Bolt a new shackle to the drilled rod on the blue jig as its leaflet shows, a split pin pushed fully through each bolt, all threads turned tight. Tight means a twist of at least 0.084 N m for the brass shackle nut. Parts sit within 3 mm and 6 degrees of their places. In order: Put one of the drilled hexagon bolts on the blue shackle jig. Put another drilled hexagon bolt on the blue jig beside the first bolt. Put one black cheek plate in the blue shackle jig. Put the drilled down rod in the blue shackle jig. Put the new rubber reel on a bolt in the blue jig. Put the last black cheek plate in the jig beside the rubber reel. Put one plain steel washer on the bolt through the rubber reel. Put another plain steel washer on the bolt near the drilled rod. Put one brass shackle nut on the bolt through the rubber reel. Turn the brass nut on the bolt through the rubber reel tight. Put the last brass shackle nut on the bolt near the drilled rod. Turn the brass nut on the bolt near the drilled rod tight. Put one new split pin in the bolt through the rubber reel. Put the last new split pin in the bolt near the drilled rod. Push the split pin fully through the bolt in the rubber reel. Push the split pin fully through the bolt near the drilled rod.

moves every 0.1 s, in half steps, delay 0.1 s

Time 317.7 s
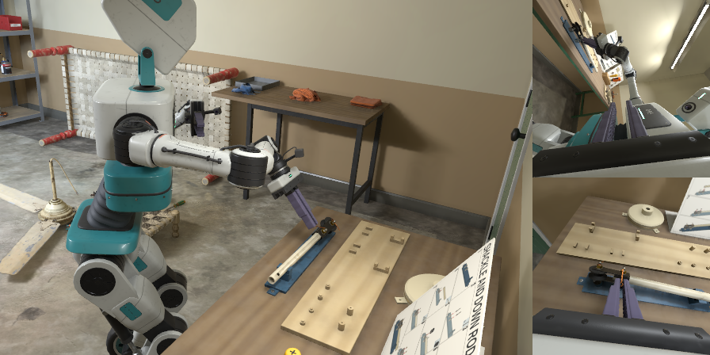C523 R543661551558576470454500411007e492597499 L451616628521500402499400499024e373656687

hold
hold
hold
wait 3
R500500500500508500500
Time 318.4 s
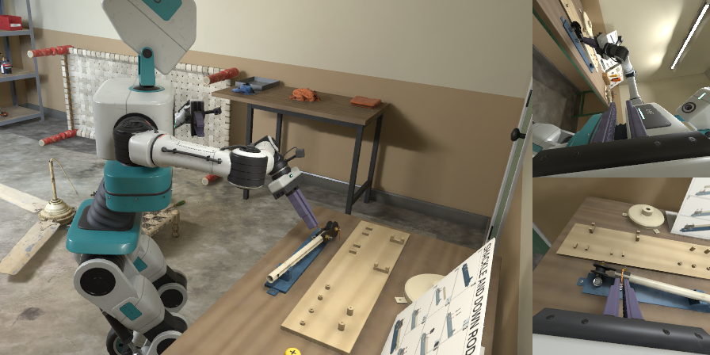C523 R543661551558576470454500411007e492597499 L451616628521500402499400499024e373656687

R500500500500516500500
hold
R500500500500504500512
hold
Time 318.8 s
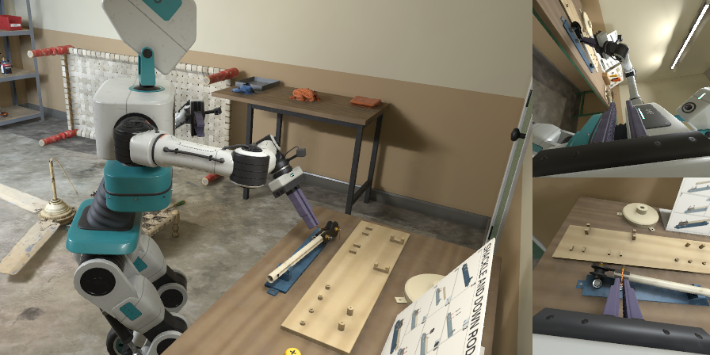C523 R543661551556576466448500415007e494598501 L451616628521500402499400499024e373656688

hold
hold
hold
hold
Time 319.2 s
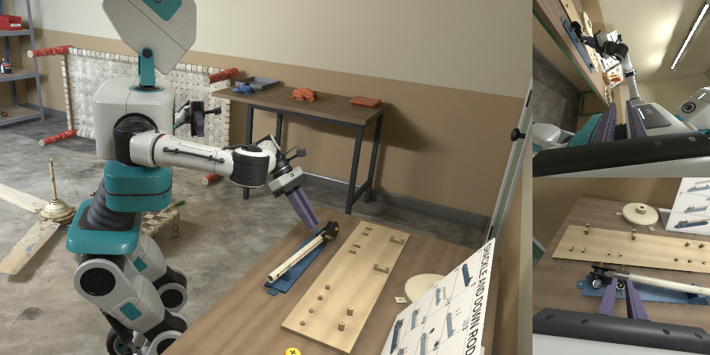C523 R543661551555576466448500415019e494598501 L451616628521500402499400499024e373656687

hold
hold
hold
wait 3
R500480500499498504520
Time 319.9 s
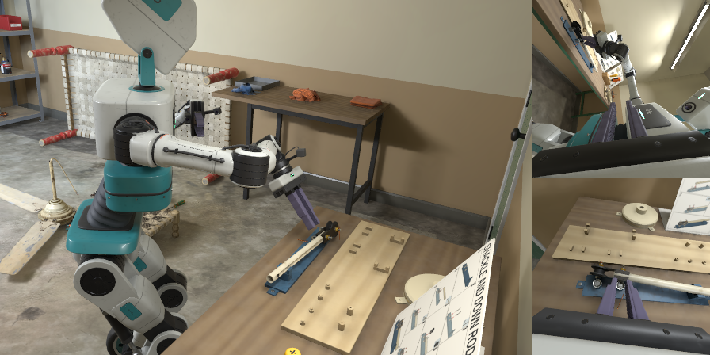C523 R543661551556576466448500415019e494598501 L451616628521500402499400499024e373656687

R500462500497494508500
R498464499497480522500
R498478495495466539500
R501486490497458546500
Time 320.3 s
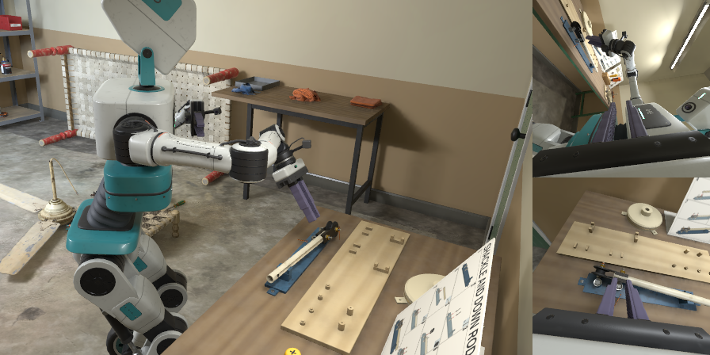C523 R543654551547584471462490408036e492593498 L450616628521500402499400500024e373656687

R503490486500454544500
R505492480502452543500
R508496477503452541500
R508500475506452538500
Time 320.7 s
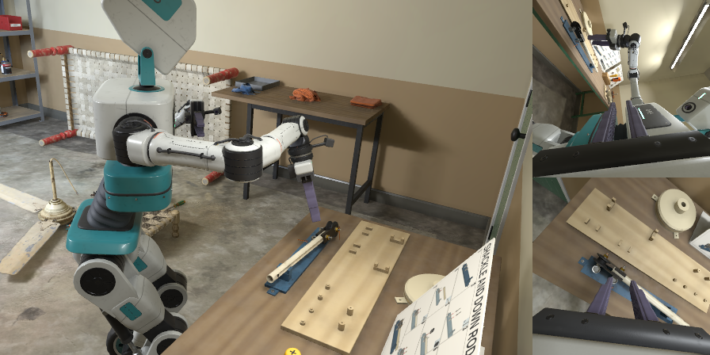C523 R544652547524596485500484401039e489591492 L450616628521500402499400499024e373656687

R507504473511450536500
R508506471514448534500
R509508474516448533500
R507512479519448532500
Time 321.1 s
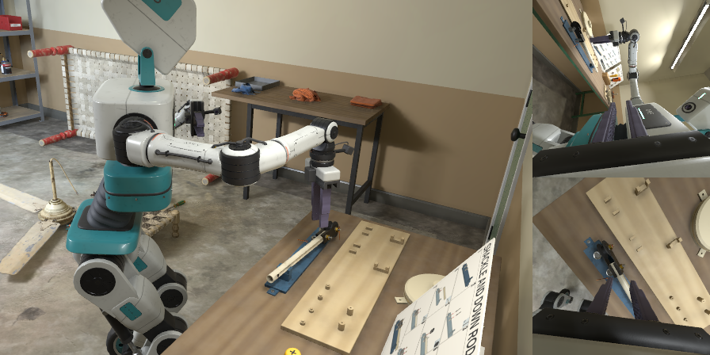C523 R546653541501600500540500408039e489592491 L450616628521500402499400499024e373656687

R505514480522448529500
R503516484525448526500
R500520487526450524500
R498522493525458519500
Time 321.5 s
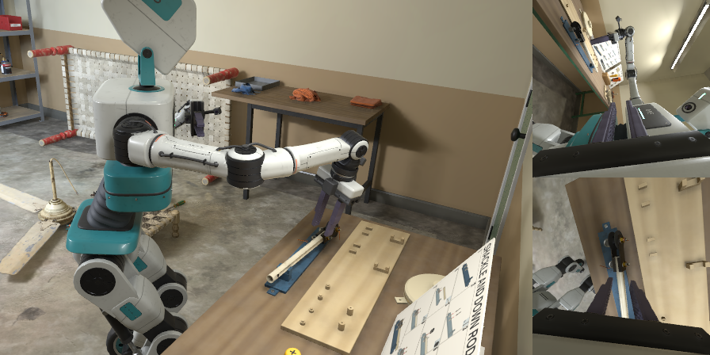C523 R546657537477596515569527432039e492596499 L451616628521500402499400499024e373656687

R499522497521470513500
R500514500511484506500
hold
R500500500500498500500
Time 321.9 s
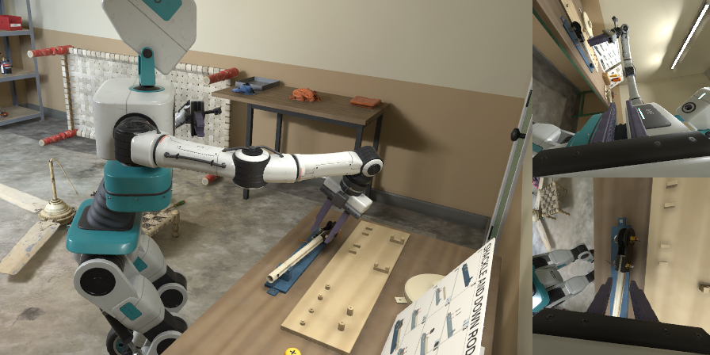C523 R546660537468593520575538446039e494599504 L451616628521500402499400499024e373656688

hold
hold
hold
hold
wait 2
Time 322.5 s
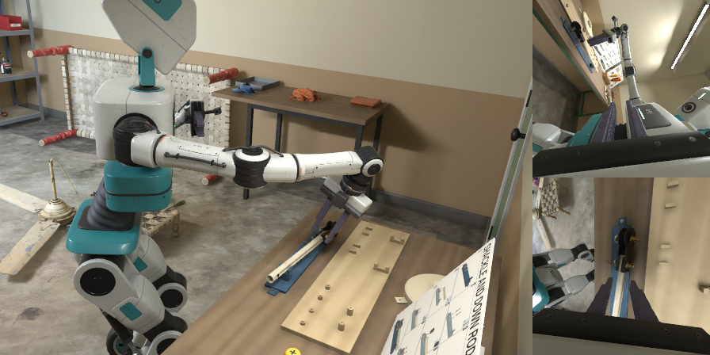C523 R546660537468593520576538447039e495599505 L451616628521500402499400499024e373656688

R497510501
R492522504
R490528505
R490526505501500503500
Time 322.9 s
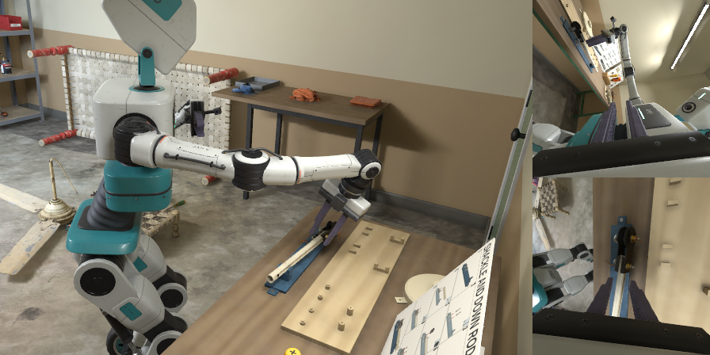C523 R544664538468593520576538447039e494601503 L451616628521500402499400499024e373656688

R490524505
R492522504502500501500
R496512501
hold
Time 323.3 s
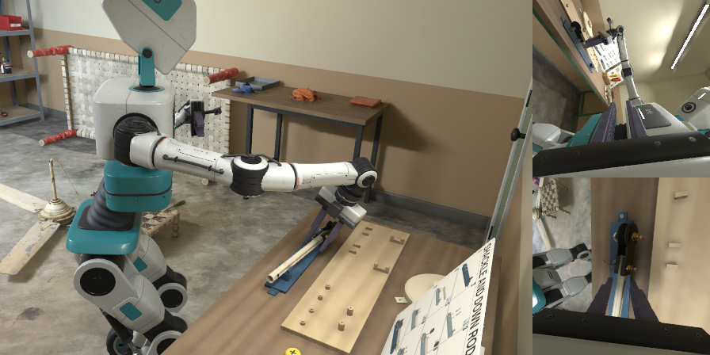C523 R543668539467592521575539447039e493603502 L451616628521500402499400499024e373656688

R499500502
R500500500500500500461
hold
R500500500
hold
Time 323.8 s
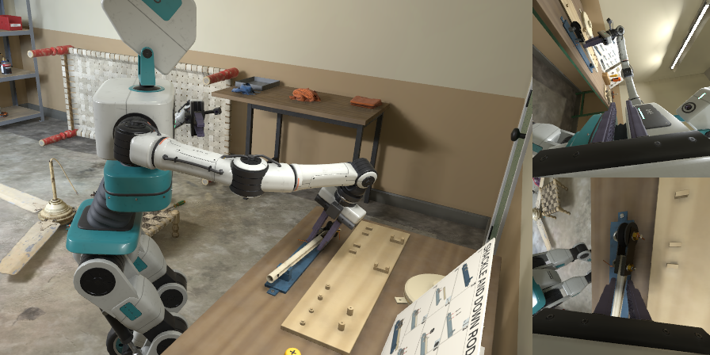C523 R543668539467592521575539447020e493603502 L450616628521500402499400499024e373656687

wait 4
R502492501
R502484501
R502474501
R502470501
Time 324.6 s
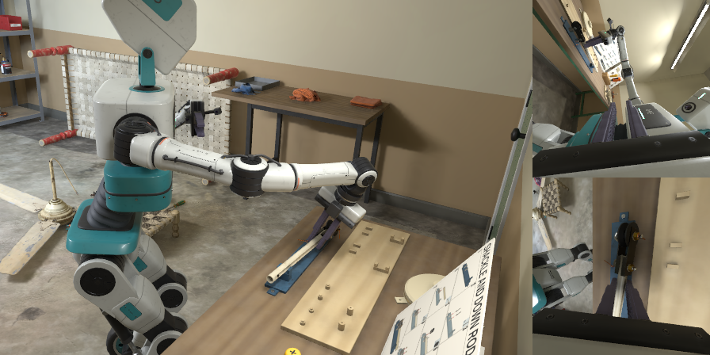C523 R543666539467592521576539448021e493602501 L451616628521500402499400499024e373656688

R500470500
R502468501498504499500
R502478501492504487500
R501492503484502471500
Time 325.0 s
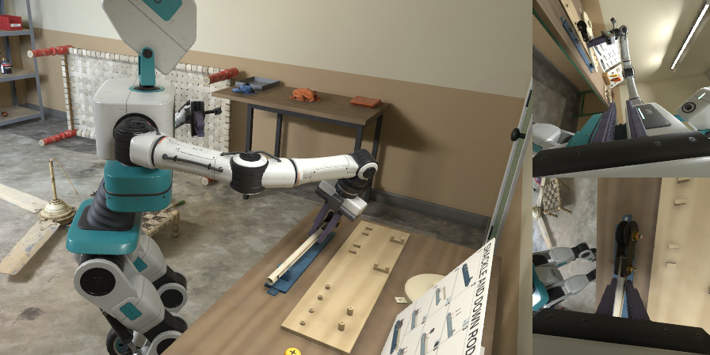C523 R543662538471594518578534447021e492600498 L451616628521500402499400499024e373656688

R498498506484500467500
R496498505483500469500
R496500501483500469500
R497500501484498467500
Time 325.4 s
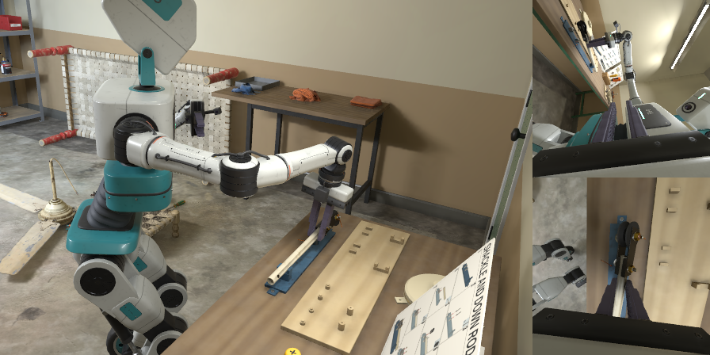C523 R543662539497600504583505445021e487598488 L451616628521500402499400500024e373656688

R497500501484498467500
R499502502481496468500
R500500500481496468500e495490490
R500498500481496468500
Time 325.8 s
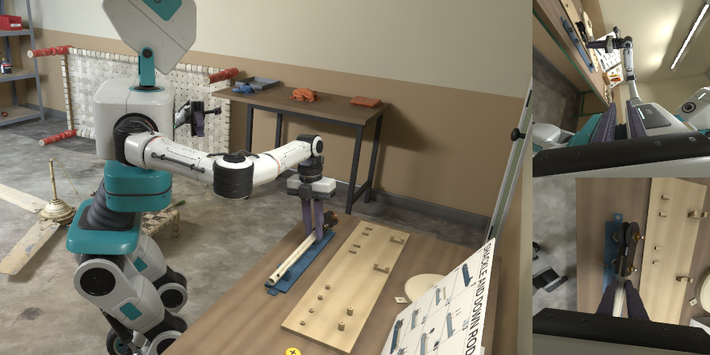C523 R542663539522597490582476447021e485596484 L451616628521500402499400500024e373656687

R500494500481494468500
R497496501479494468500
R498496499478494467500
R498496499477494469500
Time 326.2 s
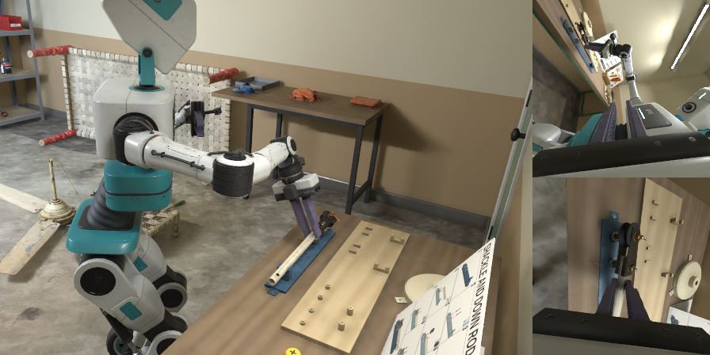C523 R541663540545586477573450454021e485596485 L451616628521500402499400500024e373656687

R500492500477494469500
R497492503477496469500
R495494502477498469500
R495494502481500470500e521500539
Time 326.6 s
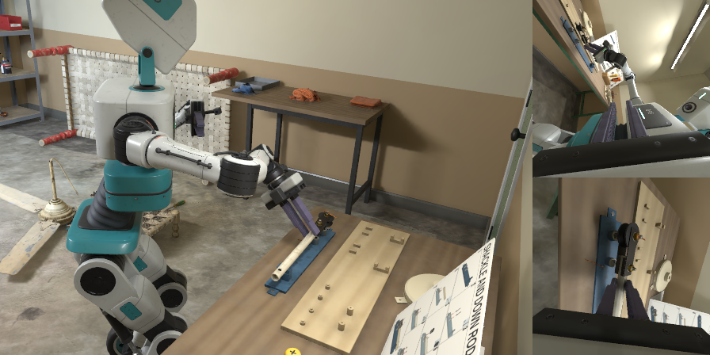C523 R541662540565568465559426467021e489599491 L451616628521500402499400499024e373656687

R497494503488500481500
R500496500
hold
hold
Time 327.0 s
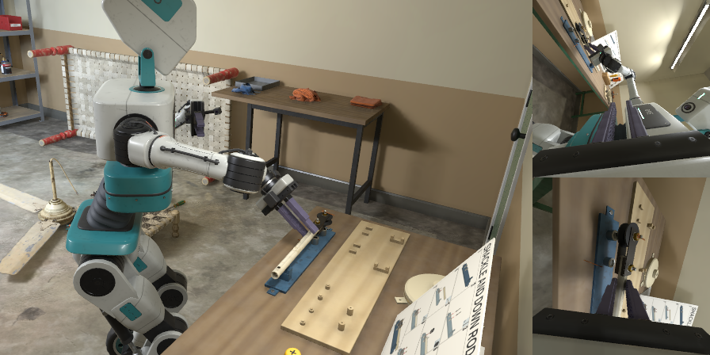C523 R541662540570560462553420471021e491598494 L451616628521500402499400499024e373656688

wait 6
R498496499
hold
hold
hold
R499502502e502494505
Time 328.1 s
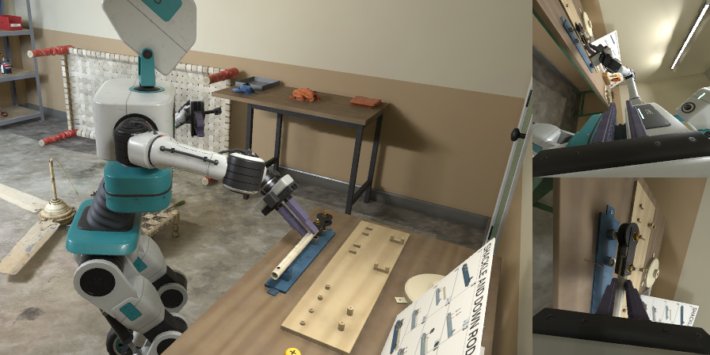C523 R541662540570560462553420471021e491598494 L451616628521500402499400499024e373656688

R499508502499500502500e504492508
R499512502e505488510
R500512500501500503500e502490505
R500504500e501492503
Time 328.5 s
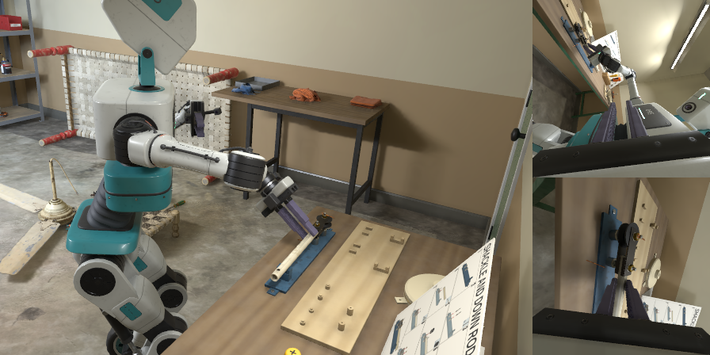C523 R541664540569561462554421471021e491596496 L451616628521500402499400500024e373656687

R500500500500498500500
hold
hold
hold
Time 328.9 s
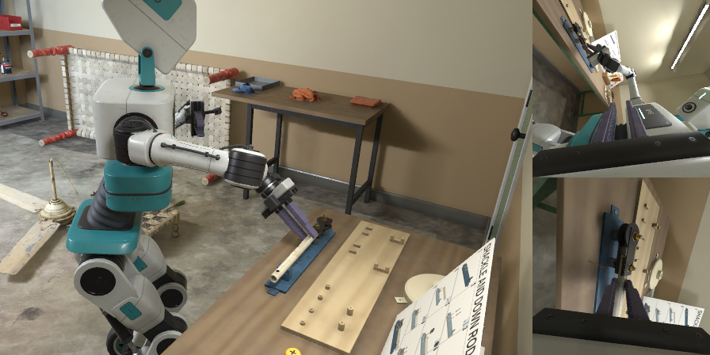C523 R541665540569562462554422470021e491596495 L451616628521500402499400499024e373656687

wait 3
R500500500
R500504500
R499506502
R499506502
R498506499498498499500
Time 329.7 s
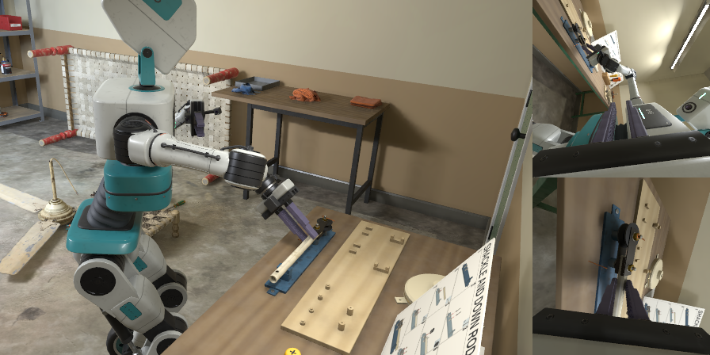C523 R541666540569562462554421470021e491597496 L451616628521500402499400499024e373656687

R498508499
R498510499
hold
hold
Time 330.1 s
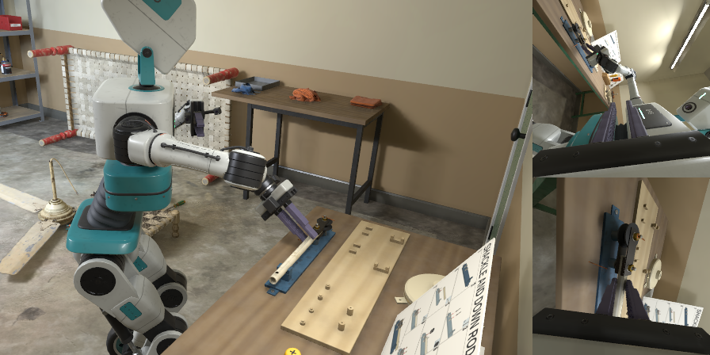C523 R541666540571560463552420470021e491597496 L450616628521500402499400499024e373656687

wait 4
R498504499
R498502499
R497500501
hold
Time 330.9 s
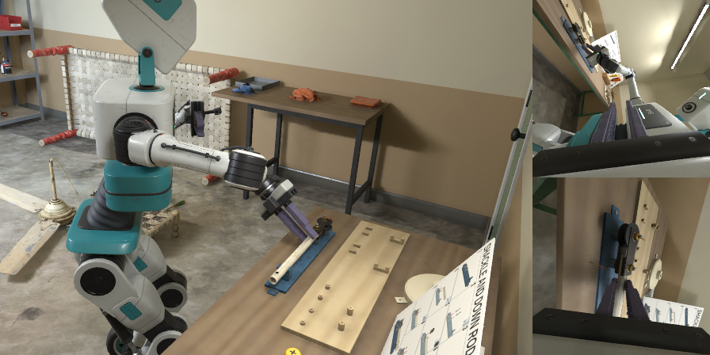C523 R541666540570561463553421470021e491597496 L451616628521500402499400500024e373656687

hold
R499498497
R498496499
hold
R500496500
hold
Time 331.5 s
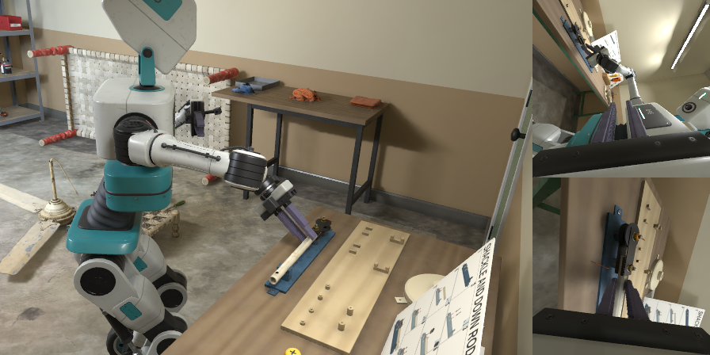C523 R540666540569562463554421471021e491597496 L451616628521500402499400499024e373656687

hold
hold
R501498498
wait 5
R500500500
R500502500
R500502500
R500502500
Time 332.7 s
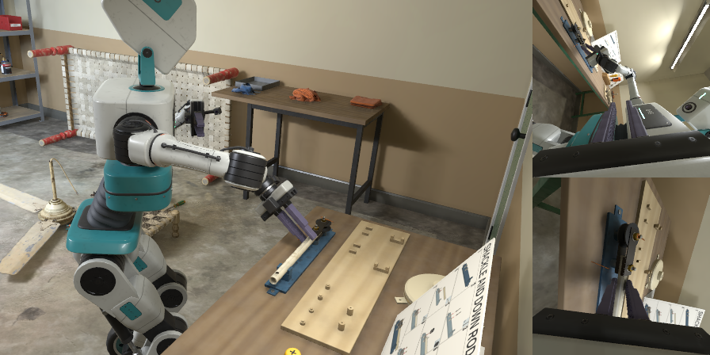C523 R540667541570561463554421471020e491597496 L450616628521500402499400499024e373656687

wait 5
R500500500
R500498500
hold
hold
R500500500500502500513
hold
hold
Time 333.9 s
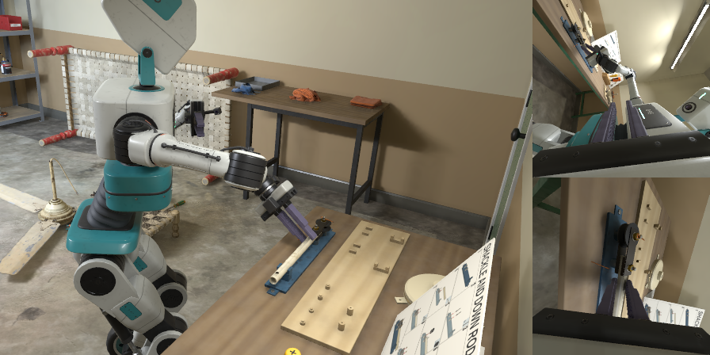C523 R540667541569562462554421471020e491597496 L450616628521500402499400500024e373656687

hold
hold
hold
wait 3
R492492504
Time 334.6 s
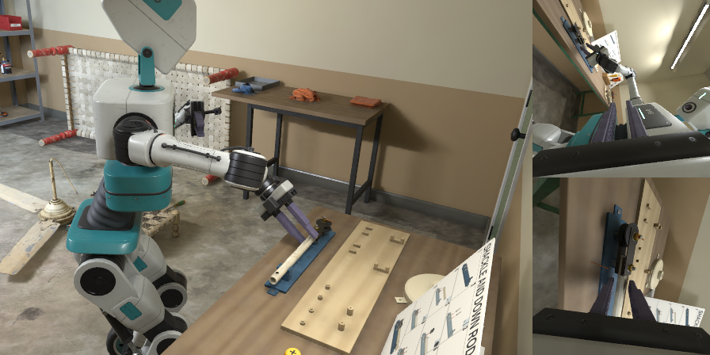C523 R540667540569561462554421471033e492597496 L451616628521500402499400499024e373656687

R482484509
R479482512e504480512 Le500502500
R479480512e507466517
R479480512e506472515
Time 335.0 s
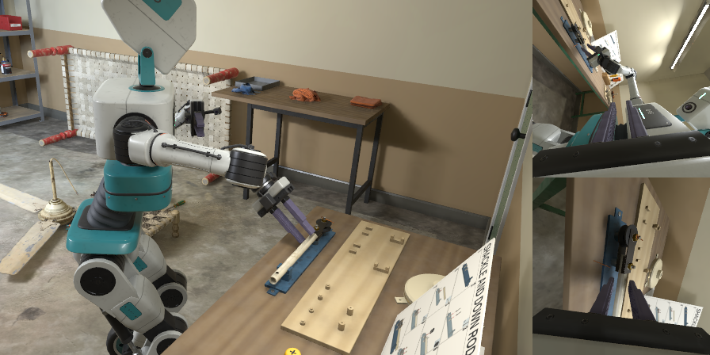C523 R537664542569562462554421471033e492593499 L451616628521500402499400499024e373656687

R479482512499498504480e503474510
R487482508494490517500e496468499
R496482507490480530500e489462483
R499488510488472542500
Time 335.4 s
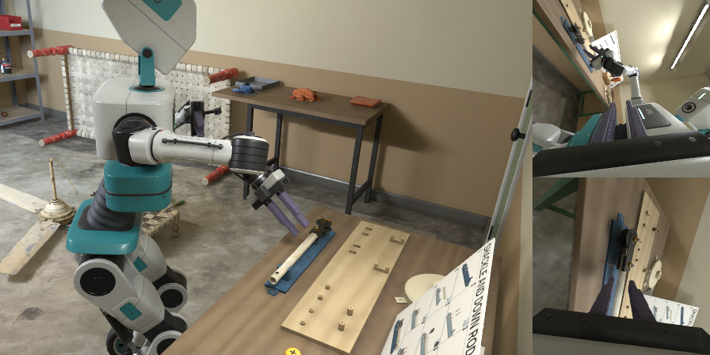C523 R533659545566566464562425476033e492586498 L451616628521500402499400500024e373656687

R499494515490464547500
R502496518492460548500
R504500520493458546500
R505504523495456545500
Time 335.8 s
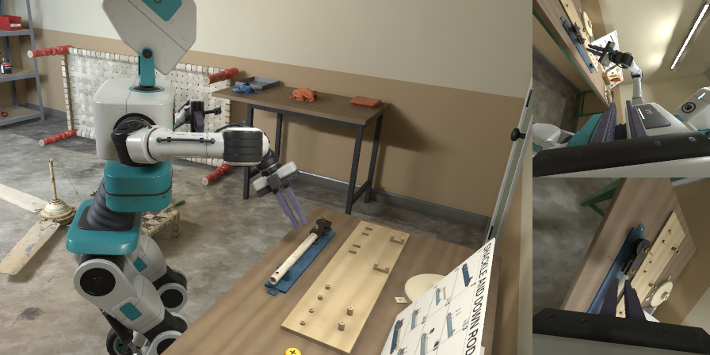C523 R533658548548584474587451502013e489582494 L450616628521500402499400499024e373656688

R505508523498454544500
R506510521500454542500
R504514520503452539500
R500516519508450539500
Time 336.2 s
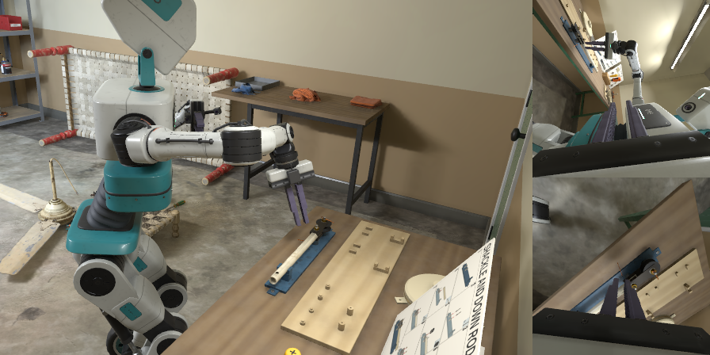C523 R535660553524596486592481534013e489583494 L451616628521500402499400499024e373656688

R497518516511452536500
R496522511512458527500
R498524506508468520500
R499514502505484510500
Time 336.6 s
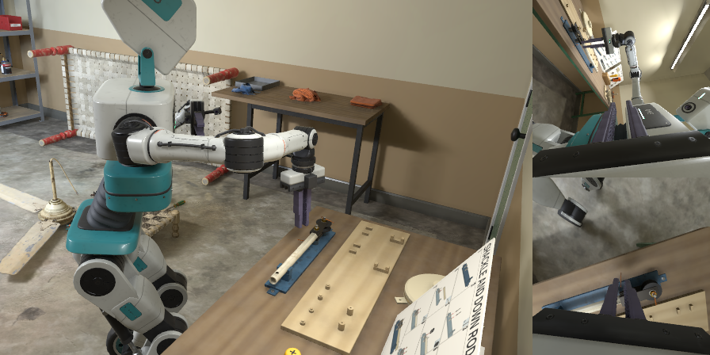C523 R534664556503600499579498562013e491588495 L451616628521500402499400499024e373656688

hold
hold
R500500500
hold
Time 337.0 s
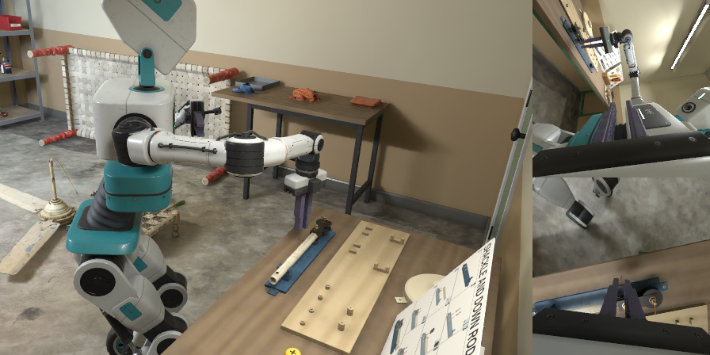C523 R534665556500600500576500565013e491588495 L451616628521500402499400499024e373656688

hold
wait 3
R500512500
R500524500499498502500
R500532500
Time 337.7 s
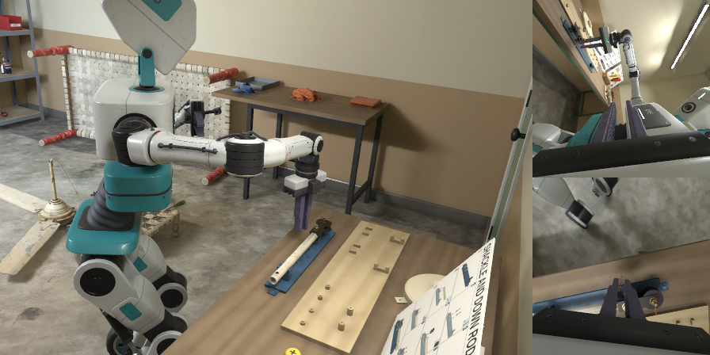C523 R534668556500600500575500566013e491590496 L450616628521500402499400499024e373656688

R500532500500500500500
R499528497
R498524499
R500518500
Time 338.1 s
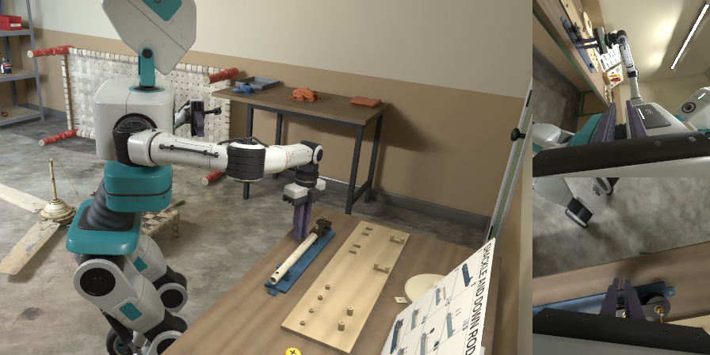C523 R534674556500600500575500566013e491593496 L451616628521500402499400499024e373656688

R502512501
R500508500
hold
R500500500
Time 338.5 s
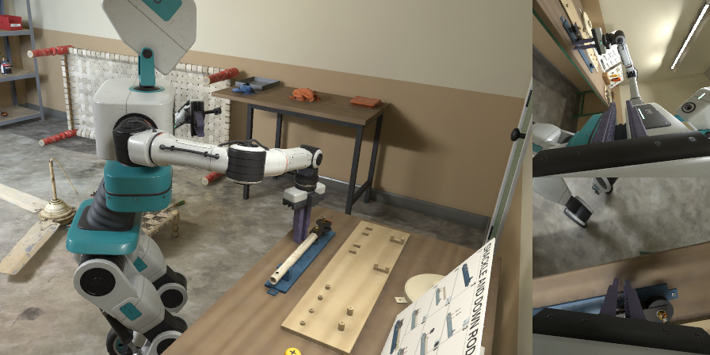C523 R534676556500600500575500566013e491593496 L451616628521500402499400499024e373656688

hold
R500500500500500500486
hold
hold
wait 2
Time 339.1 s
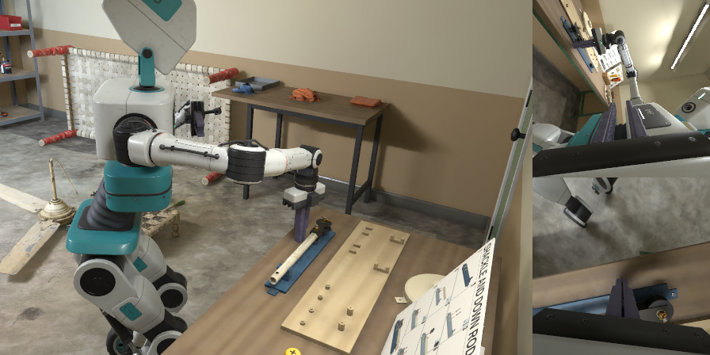C523 R534676556500600500575500566001e491593496 L451616628521500402499400499024e373656688

hold
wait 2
R500492500501510498500
R500486500500524494500e498484495
R496486499502542488500
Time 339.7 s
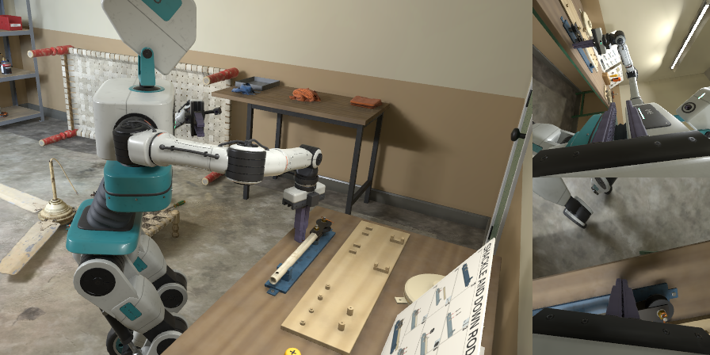C523 R534675556501600500579499561001e491592495 L451616628521500402499400499024e373656687

R493490496503558486500
R489492494505564485500
R487494495508566484500
R483498494510566484500
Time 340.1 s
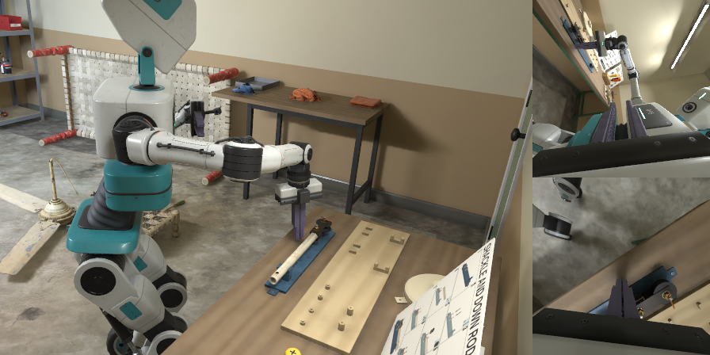C523 R532673555512599500597488523001e488590490 L451616628521500402499400500024e373655687

R485500495512564485500
R489502494513564486500
R491504495513562486500e491502484
R494508498513546487500e493502489
